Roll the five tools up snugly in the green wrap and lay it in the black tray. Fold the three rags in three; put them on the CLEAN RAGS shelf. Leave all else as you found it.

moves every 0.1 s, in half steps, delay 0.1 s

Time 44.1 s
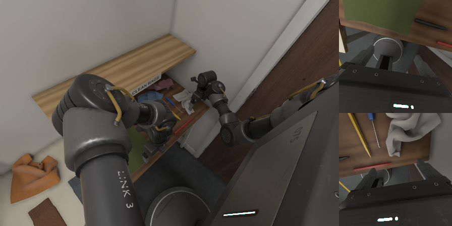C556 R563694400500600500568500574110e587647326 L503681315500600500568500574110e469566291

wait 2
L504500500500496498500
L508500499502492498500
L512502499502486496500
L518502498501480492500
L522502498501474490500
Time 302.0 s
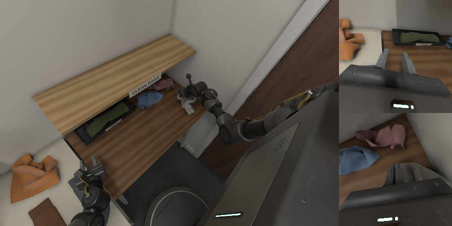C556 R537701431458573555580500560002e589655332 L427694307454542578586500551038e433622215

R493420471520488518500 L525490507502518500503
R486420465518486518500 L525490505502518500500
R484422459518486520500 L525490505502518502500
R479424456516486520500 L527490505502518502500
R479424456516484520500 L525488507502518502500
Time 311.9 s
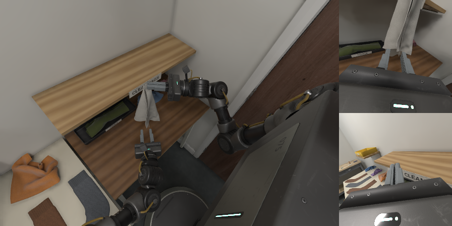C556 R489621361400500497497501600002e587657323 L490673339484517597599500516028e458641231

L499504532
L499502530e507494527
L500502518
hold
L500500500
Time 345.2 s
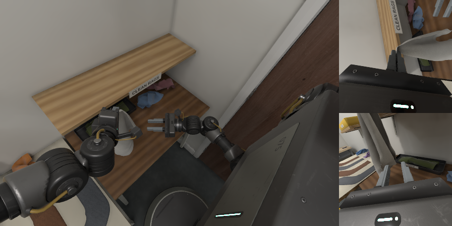C556 R492673345401514501501499600031e598660296 L464623330496542591493590457002e417567229

hold
hold
hold
R501504492500502498500
R504508481500504498503
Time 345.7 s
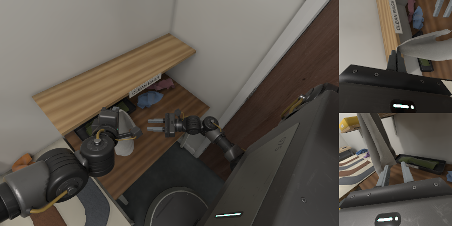C556 R492673345401514501501499600031e598660295 L464623330496542591493590457002e417567229

R505514469500504496500
R506516463499504494503
R504518459499506494500
R500518462499508494500
R491514469500508496500
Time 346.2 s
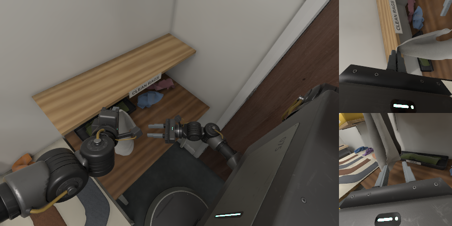C556 R493676337402518505505500600037e599659283 L465622330496542591493590457002e417567229

R482510478500508496503e499492470
R480506486500508498500e503496486
R485504493500506498500e506498495
hold
hold
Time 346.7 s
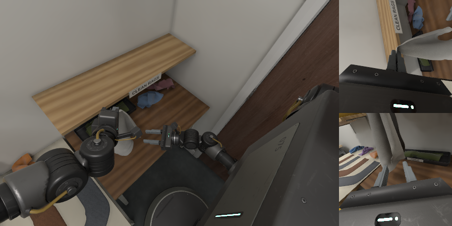C556 R489678333403521511511500599040e599658279 L464623330496542591493590457002e417567229

hold
R500500498
hold
hold
hold
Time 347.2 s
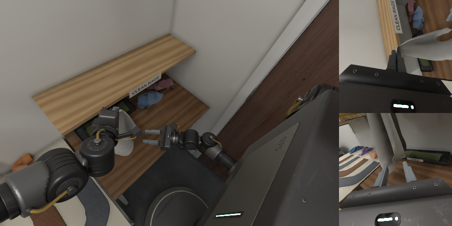C556 R489678332403521511512500599040e599657279 L464623330496542591493590457002e417567229

hold
hold
hold
hold
hold
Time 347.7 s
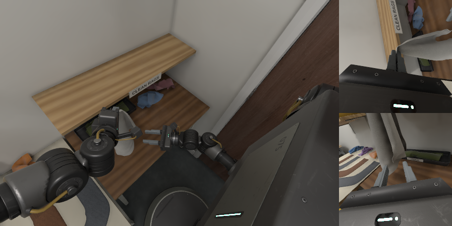C556 R489678332403521511512500599040e599657279 L464623330496542591493590457002e417567229

hold
R490500501e497502506
R478502500500500500497e493504513
R472502501e490504517
R472502501e489504515
R472502501e485502512
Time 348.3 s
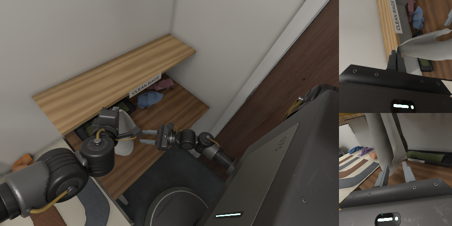C556 R485679333403521511511500599037e597658281 L464622330496542591493590457002e417567229

R472504499500500500497e481500508
R472502501e481500510
R474502499e487502511
R484500500e493502509
Re498502504
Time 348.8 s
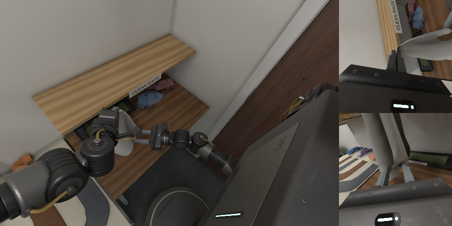C556 R478679333403521511512500599034e593659285 L464623330496542591493590457002e417567229

R500500500
L502500500
hold
hold
hold
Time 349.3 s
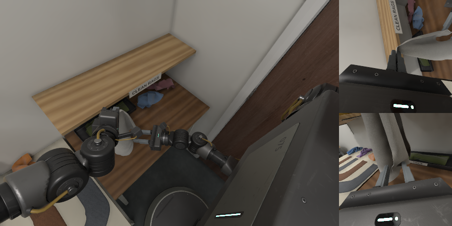C556 R478679333403521511512500599034e593659285 L465623330496542591493590458002e417567229

hold
hold
R500500500500500500466
hold
hold
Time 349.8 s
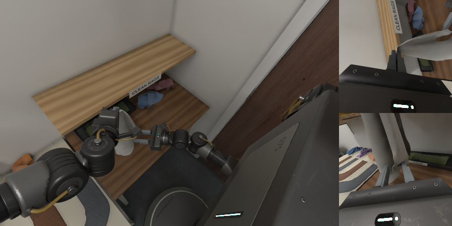C556 R478680333403521511512500599032e593659285 L465623330496542591493590457002e417567229

hold
hold
hold
hold
hold
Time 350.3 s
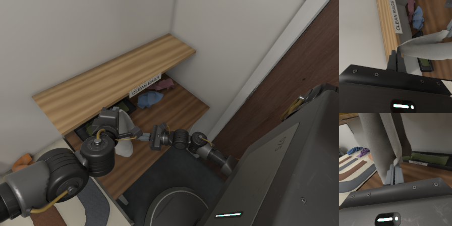C556 R477680333403521511512500599002e593659285 L465623330496542591493590457002e417567229

hold
hold
hold
hold
hold
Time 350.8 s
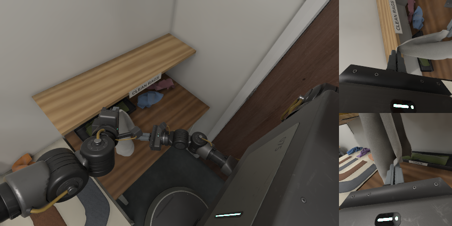C556 R477680333403521511511500599002e593659285 L465623330496542591493590457002e417567229

hold
hold
hold
hold
hold
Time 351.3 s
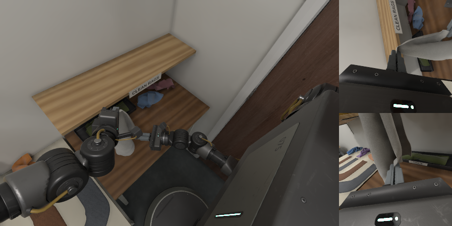C556 R477680333403521511511500599002e593659285 L465623330496542591493590457002e417567229

hold
hold
hold
hold
hold
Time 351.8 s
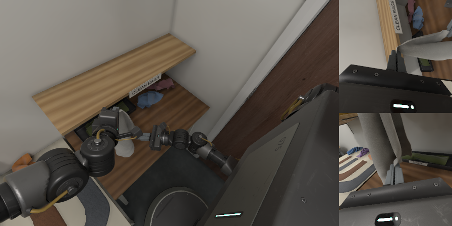C556 R477680333403521511511500599002e593659285 L465623330496542591493590457002e417567229

hold
hold
hold
hold
hold
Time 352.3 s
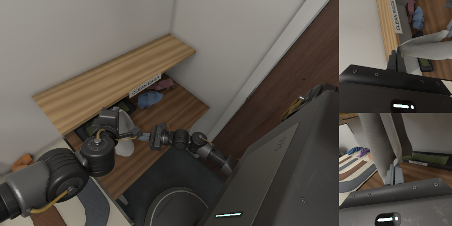C556 R477680333403521511511500599002e593659285 L465623330496542591493590457002e417567229

hold
hold
hold
hold
R502496504 L498504500501498494500
R503492512500498500500 L494510499505496487500
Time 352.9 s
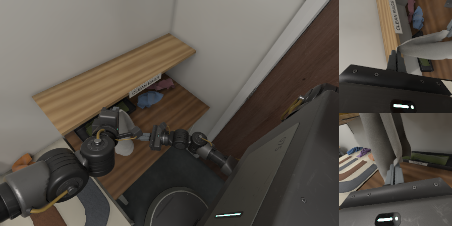C556 R478679333403521511512500599002e593659285 L464623330496542591495590458002e417568229

R504486520500496502500 L490518497508494477500
R504482522 L487524495509492471500
R507482525500496502500 L485526495509490467500e499546472
R505480526500496504500 L487526495511490467500e501546474
R507480527500494504500 L487526495511490467500
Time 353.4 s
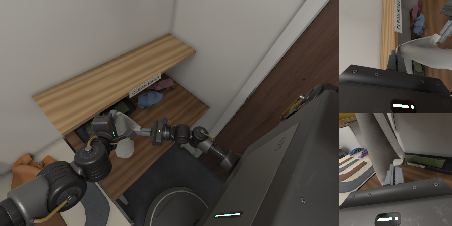C556 R479676338402519509509500600002e594659290 L462628329499537593517592463002e417577224

R507482525500496504500 L487528495511490467500
R507482525500496504500 L487526495509490467500
R504482524500496502500 L487524493509490469500
R504482524500496502500 L485524495509490467500
R504482524500496502500 L487524495511492467500
